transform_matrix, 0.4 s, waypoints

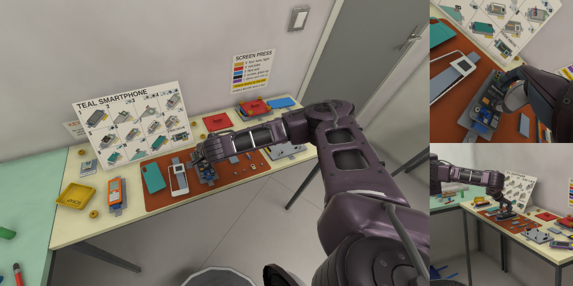R 501 -123 40, 1 0 -100, 100 0 1, 27, tips 12 19 104, 20 60 105, 5 58 105, -8 34 55, -18 33 49. Base. Head -20 49. Camera 120 -29 582, 62 -23 -75, -34 -94 0
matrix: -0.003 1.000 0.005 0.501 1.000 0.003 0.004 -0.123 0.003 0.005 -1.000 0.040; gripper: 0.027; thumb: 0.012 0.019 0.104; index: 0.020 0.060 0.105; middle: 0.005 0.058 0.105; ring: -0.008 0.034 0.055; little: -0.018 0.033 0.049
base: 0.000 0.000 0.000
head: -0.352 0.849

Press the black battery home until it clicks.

matrix: -0.003 1.000 -0.011 0.499 1.000 0.003 -0.003 -0.123 -0.003 -0.011 -1.000 0.025; gripper: 0.011; thumb: 0.013 0.025 0.104; index: 0.020 0.058 0.105; middle: 0.005 0.056 0.105; ring: -0.008 0.034 0.052; little: -0.017 0.033 0.047
